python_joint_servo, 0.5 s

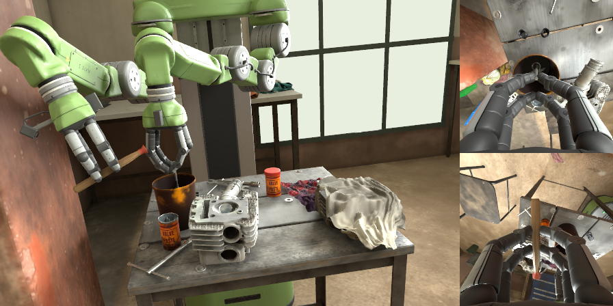R joints 16 54 37 24 82 -147 -142, 685 -275 196, 11 35 -93, -96 -21 -19, 7, tips 19 -12 146, 18 11 146, -18 11 145, -18 -12 145. L joints -37 52 44 10 50 -135 -16, 564 -162 149, 1 0 -100, 23 97 0, 0, tips 19 7 146, 18 -8 146, -18 -6 146, -18 4 146. Torso joints 513. Base. Camera 1329 -97 398, -95 9 -29, 12 99 -9
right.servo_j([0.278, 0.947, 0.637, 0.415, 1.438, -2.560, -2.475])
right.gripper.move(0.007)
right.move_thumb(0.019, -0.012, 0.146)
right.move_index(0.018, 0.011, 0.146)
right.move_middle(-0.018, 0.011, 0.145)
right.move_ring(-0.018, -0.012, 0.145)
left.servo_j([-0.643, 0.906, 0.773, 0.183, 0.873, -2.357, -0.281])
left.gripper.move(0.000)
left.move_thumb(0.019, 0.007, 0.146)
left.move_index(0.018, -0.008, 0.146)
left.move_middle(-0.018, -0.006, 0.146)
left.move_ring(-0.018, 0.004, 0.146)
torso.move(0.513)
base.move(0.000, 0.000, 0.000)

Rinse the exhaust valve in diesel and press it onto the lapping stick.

right.gripper.move(0.000)
right.move_thumb(0.019, 0.013, 0.132)
right.move_index(0.017, -0.025, 0.122)
right.move_middle(-0.019, -0.023, 0.124)
right.move_ring(-0.019, 0.023, 0.124)
left.servo_j([-0.643, 0.901, 0.766, 0.189, 0.867, -2.346, -0.287])
left.move_thumb(0.019, -0.003, 0.141)
left.move_index(0.018, 0.007, 0.138)
left.move_middle(-0.018, 0.008, 0.139)
left.move_ring(-0.018, -0.011, 0.138)
